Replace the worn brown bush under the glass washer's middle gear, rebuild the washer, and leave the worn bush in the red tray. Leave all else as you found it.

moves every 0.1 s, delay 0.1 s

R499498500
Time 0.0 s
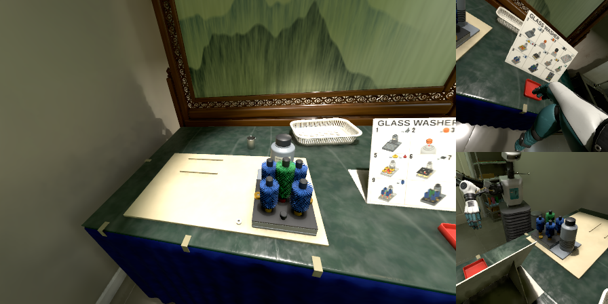C532 R613583270500600500551500586096t515488623i521606624m504606625r487607622l472604602e600517168 E531523

R499496500
R498491500e500495499
R498485499e498485499
R498478499501500499500e497474500
R498474499e495466502
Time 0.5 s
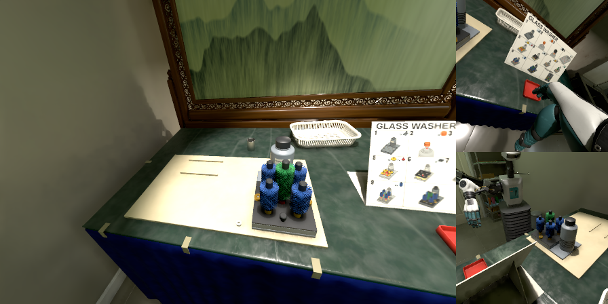C532 R614583271500600500551500586096t515488623i521606624m504606625r487607622l472604602e599517169 E531523

R498471500e493460503
R499470500e492459504
R499470500e492461504
R499471500e493464503
R498475500e495469503
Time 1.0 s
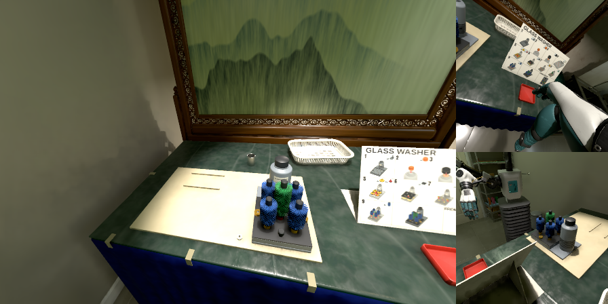C529 R617584277500600501551499586096t515488623i521606624m504606625r487607622l472604602e599512177 E531523

R499475500e496470502
R499475500e497471502
R499474500e496470502
R498476500e497472503
R498476500e497473503
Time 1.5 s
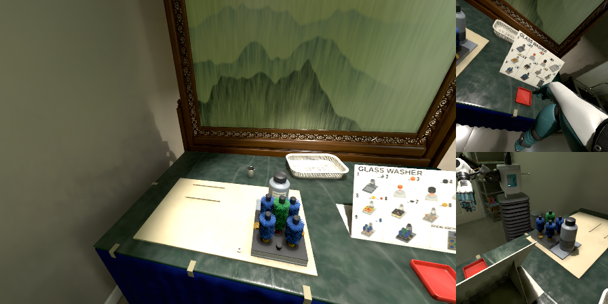C527 R620586282500600501551499586096t515488623i521606624m504606625r487607622l472604602e599509184 E531523

R499476500e497473502
R499476501500500500500e497473502
R499476501e498474502
R499477500e499475502
R499475500e499474501
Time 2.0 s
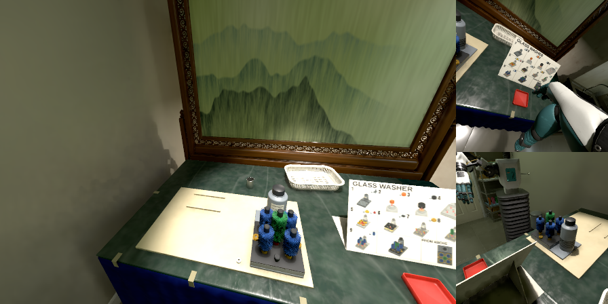C525 R623587285500600501551499586096t515488623i521606624m504606625r487607622l472604602e599507190 E531523

R498475500e499474501
R498475501500500500500e499474502
R498477501e500476502
R499480501e502479501
R499485500e504484500
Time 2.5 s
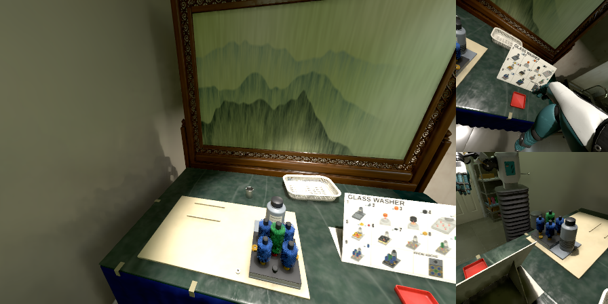C524 R624589288500600500551500586096t515488623i521606624m504606625r487607622l472604602e599506194 E531523

R499490500
R499496500
hold
hold
hold
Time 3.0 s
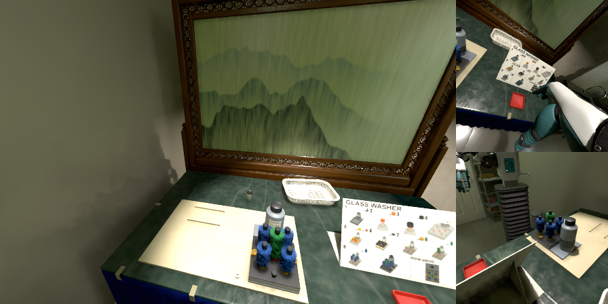C523 R625591289500600500551500586096t515488623i521606624m504606625r487607622l472604602e601507196 E531523

hold
hold
R499497500
R501497499
R504497498500500499500
R506496496
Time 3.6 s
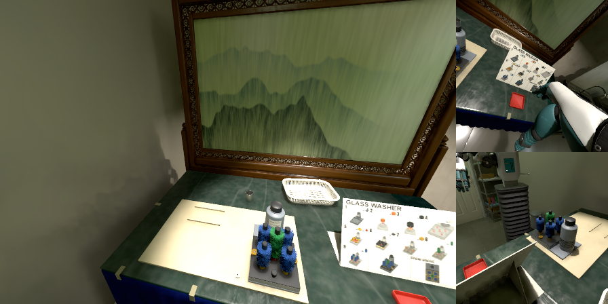C523 R626591289500600500551500586096t515488623i521606624m504606625r487607622l472604602e601507195 E531523

R509496494501500498500
R511495492501500497500
R513495490501500497500
R515496488500500497500
R516497487500500497500
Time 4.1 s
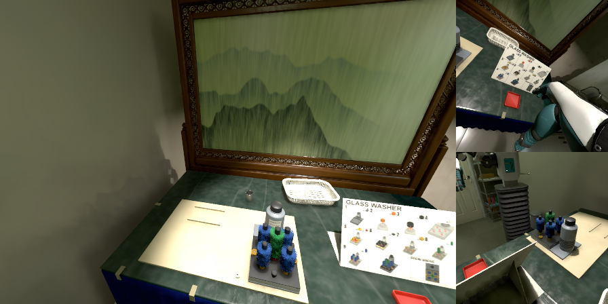C523 R631590285504600502551497586096t515488623i521606624m504606625r487607622l472604602e603512189 E531523

R517499486500499496500
R517501486
R516503485500499497500
R515505485499498497500
R513508485499497498500
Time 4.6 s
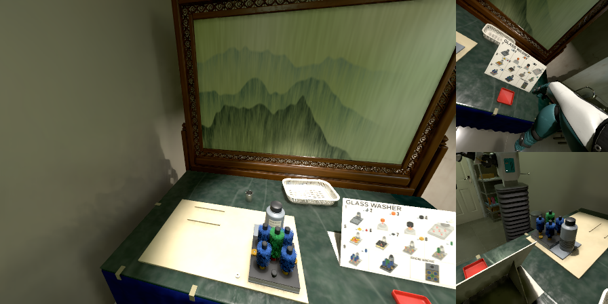C523 R640591278508600502550494587096t515488623i521606624m504606625r487607622l472604602e608527178 E531523

R512511486498497499500
R509514488498496500500
R506516491498495500500
R502518494498494501500
R499519496498493501500e501559503
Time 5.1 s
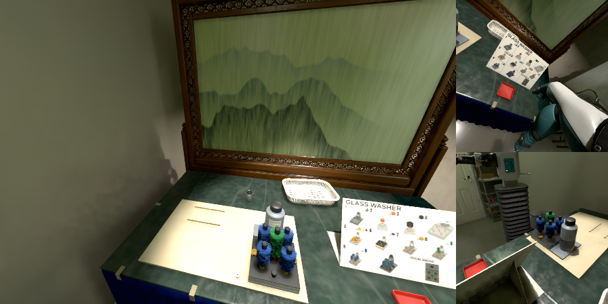C523 R645597272509600500544496590096t515488623i521606624m504606625r487607622l472604602e610551171 E531523

R496520499498492501500e499561506
R492521503498490502500
R490521506498489502500
R487520509498489503500
R485518511499488503500
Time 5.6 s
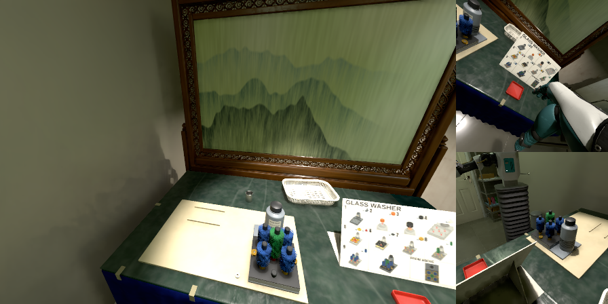C523 R642608272506600498529500596096t515488623i521606624m504606625r487607622l472604602e610578175 E531523

R483516513499488502500
R482514514499487502500
R481513516500488502500
R481511516500488502500
R481509515500488502500
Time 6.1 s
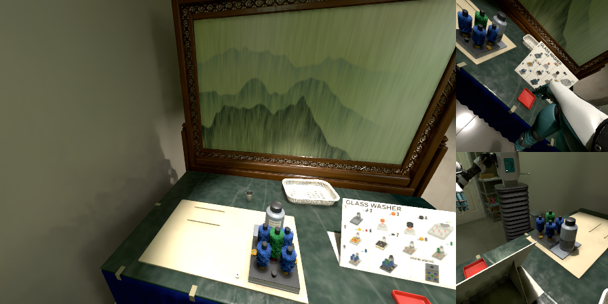C523 R634616278502600498509501600096t515488623i521606624m504606625r487607622l472604602e605598186 E531523

R482506514501489501500
R484504513501491501500
R486503511501492501500
R489502509501493501500
R492500506500495500500
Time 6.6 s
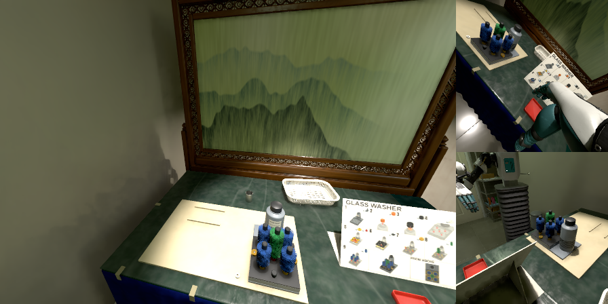C523 R627620285500600500493500600096t515488623i521606624m504606625r487607622l472604602e601608197 E531523

R494499504500497500500
hold
hold
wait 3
R498497501
R497497501
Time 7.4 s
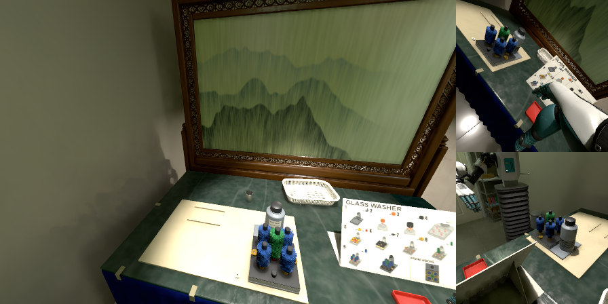C523 R626620286500600500489500599096t515488623i521606624m504606625r487607622l472604602e600610200 E531523

hold
R498498500
hold
hold
B500501502
B503507510
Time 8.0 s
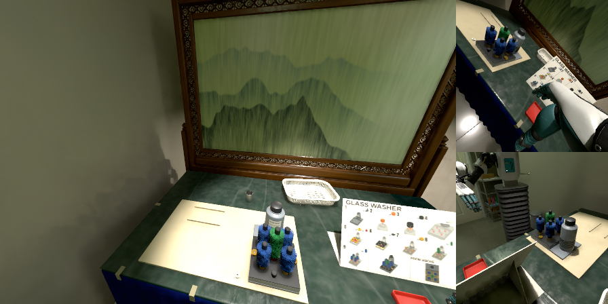C523 R625620286500600500489500599096t515488623i521606624m504606625r487607622l472604602e600610200 E531523

B506517523
B510528538
B513538551
B516546562
B517552569
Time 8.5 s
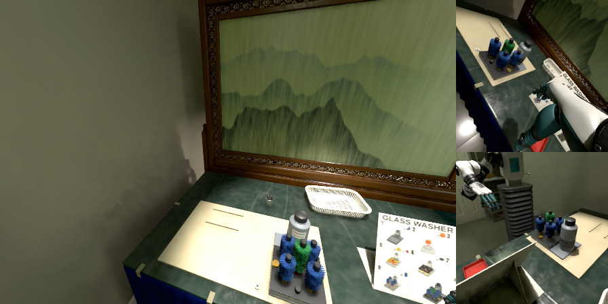C523 R624620287500600500489500599096t515488623i521606624m504606625r487607622l472604602e599611198 E531523

B518556575
B517556576
B516554574
B516551569
B515544560
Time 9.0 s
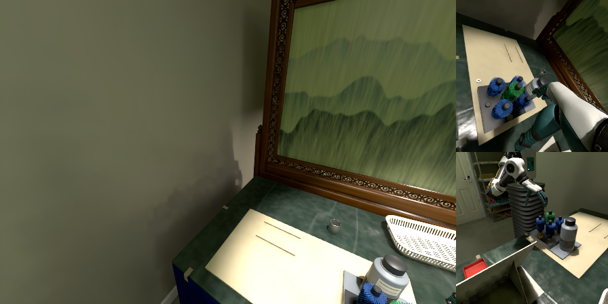C523 R625620286500600500489500599096t515488623i521606624m504606625r487607622l472604602e601610194 E531523

B512536549
B509526535
B505514520
hold
hold
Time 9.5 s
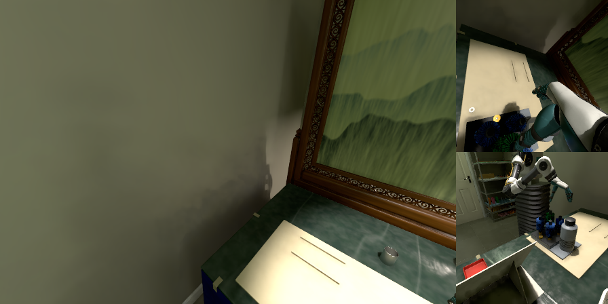C524 R626619285500600499489501599096t515488623i521606624m504606625r487607622l472604602e602609196 E531523

hold
hold
hold
hold
hold
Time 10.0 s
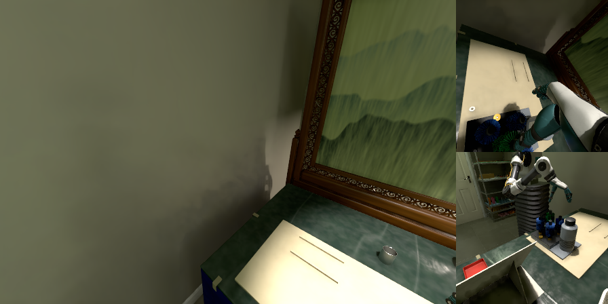C523 R625620286500600500489500599096t515488623i521606624m504606625r487607622l472604602e600610200 E531523

hold
hold
hold
hold
E499500
E486506
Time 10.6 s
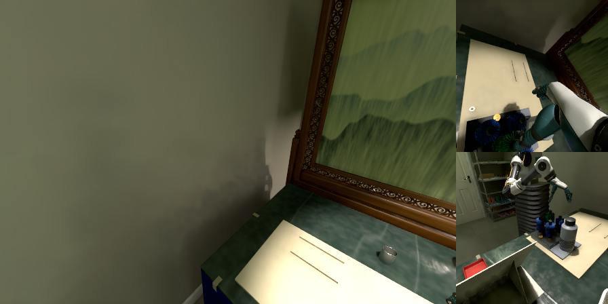C523 R625620286500600500489500599096t515488623i521606624m504606625r487607622l472604602e600610200 E531523

E460517
E425531
E392544
E367554
E355559
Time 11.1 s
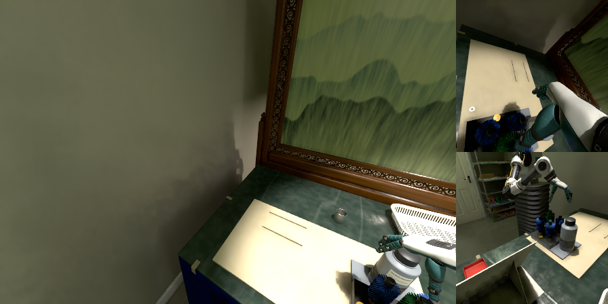C529 R607617317500600500465500594096t515488623i521606624m504606625r487607622l472604602e603608227 E516529

E356559
E369553
E397542
E432528
hold
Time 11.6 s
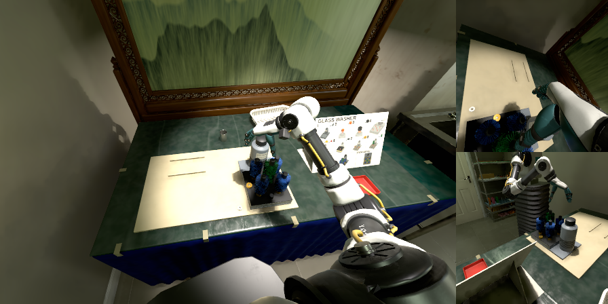C546 R521611371500600500412500548096t515488623i521606624m504606625r487607622l472604602e577601301 E476546

hold
hold
hold
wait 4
Ri501500500r500487501l500497502
Ri502500500m501500500r500460494l502476507
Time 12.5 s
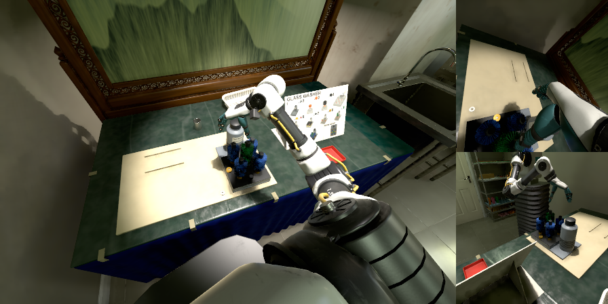C549 R504610374500600500407500537096t515488623i521606624m504606625r487607622l472604602e568600311 E468549

Ri502500500m502500500r502439468l506444494
Rm502500500r503449451l507439465
Rr502476453l504462454
Rr501496474l501491465
Rl500500488
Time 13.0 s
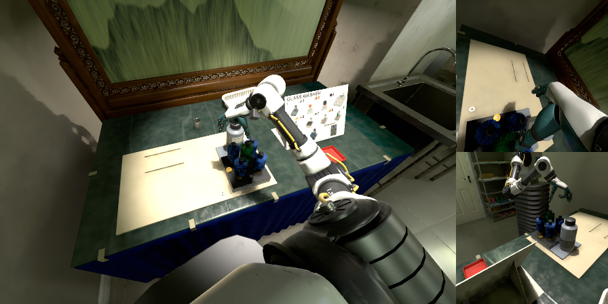C549 R504610374500600500407500537096t515488623i523606624m506606625r490540576l479537575e568600311 E468549

Rt500502501i501497501m500498500l501501495
R499503502t500512501i501485501m500488500
R500510505t500511501
R500519509500502500500t500513501i500489500m500488500
R500525513500505500500t500512500i500490500m500488500
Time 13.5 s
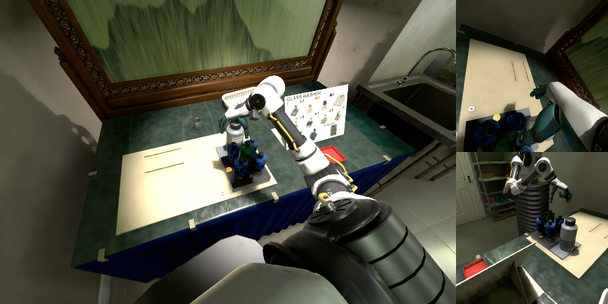C549 R504612375500600500407500537082t515497624i524592626m506597625r490540566l479539560e567601311 E468549

R500523511500510500500t500512500i500488500m500488500
R500517508500515500500t500511500i500489500m500488500
R500512504501518500500t500502500i499500500m500499500
R499510503501520500500t500510499i499497499m500496499r500500498l500500498
R499510502501520499500t500503500i500497500m500495500r500500499l500500499
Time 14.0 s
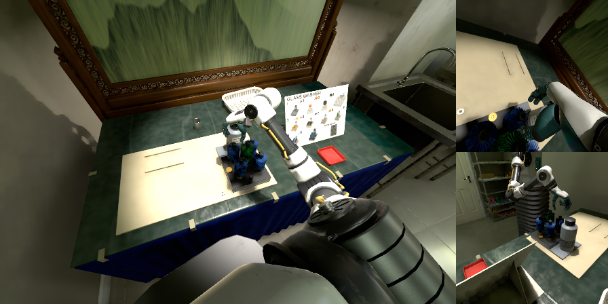C549 R504622380500600499415500553053t515512625i524579626m506581625r490540566l479539560e563607307 E468549

R499510503500520499500t500504500m500495500
R500510502500519500500t500503500i500498500m500499500r500500501
R500509502500517500500t501515498i499493499m500495499r500500499l500501499
R500507501501514500500t499500500i500500499m500499500r500500501l500500501
R499505500501510499500t500496500i500502500
